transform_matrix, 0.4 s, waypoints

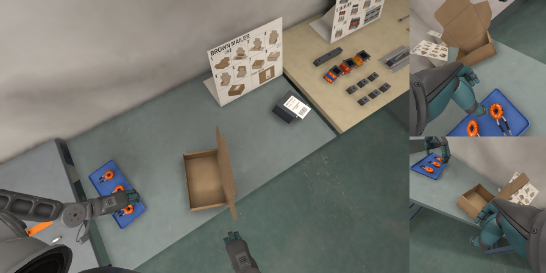R 151 -108 955, 0 -1 -100, 70 71 0, 37, tips 15 21 124, 21 72 125, 4 73 125, -12 73 122. L 108 319 892, 1 0 -100, -80 60 0, 64, tips 15 -7 125, 21 -86 125, 4 -86 125, -13 -86 122. Base. Head 26 69. Camera 210 25 1737, 33 16 -93, 44 -90 0
right matrix: -0.710 0.704 0.003 0.151 0.704 0.710 -0.005 -0.108 -0.006 -0.002 -1.000 0.955; gripper: 0.037; thumb: 0.015 0.021 0.124; index: 0.021 0.072 0.125; middle: 0.004 0.073 0.125; ring: -0.012 0.073 0.122
left matrix: -0.601 -0.799 0.007 0.108 -0.799 0.602 0.003 0.319 -0.007 -0.003 -1.000 0.892; gripper: 0.064; thumb: 0.015 -0.007 0.125; index: 0.021 -0.086 0.125; middle: 0.004 -0.086 0.125; ring: -0.013 -0.086 0.122
base: 0.000 0.000 0.000
head: 0.452 1.199

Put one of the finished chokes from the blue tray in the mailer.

right matrix: -0.709 0.705 0.003 0.150 0.705 0.709 -0.007 -0.108 -0.007 -0.003 -1.000 0.955; index: 0.021 0.073 0.125; middle: 0.004 0.074 0.126; ring: -0.012 0.072 0.122
left matrix: -0.193 -0.981 0.009 0.102 -0.981 0.194 0.010 0.324 -0.012 -0.007 -1.000 0.878; gripper: 0.063
